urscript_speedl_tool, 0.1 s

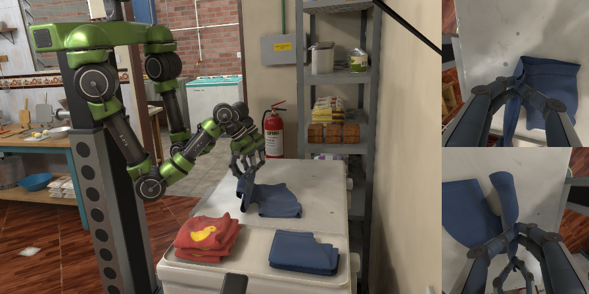R 37 478 1153, -9 99 14, -96 -12 25, 0, tips 0 -8 146, 12 8 147, -12 6 148. L 77 514 1276, -13 99 -6, 97 11 -22, 0, tips 0 9 144, 12 -4 146, -12 -3 147. Base. Camera 598, -3 30 95, 100 9 0

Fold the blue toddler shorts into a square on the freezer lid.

speedl(in_tool([-0.009, -0.121, -0.028, -0.26, 0.00, 0.00]), a=5) # right
rq_move(254) # right
set_thumb([0.000, 0.000, 0.000]) # right
set_index([0.000, 0.000, 0.000]) # right
set_middle([0.000, 0.000, 0.000]) # right
speedl(in_tool([-0.002, 0.083, -0.020, 0.30, 0.01, 0.01]), a=5) # left
rq_move(255) # left
set_thumb([0.000, 0.000, 0.000]) # left
set_index([0.000, 0.000, 0.000]) # left
set_middle([0.000, 0.000, 0.000]) # left
set_base([0.000, 0.000, 0.00])
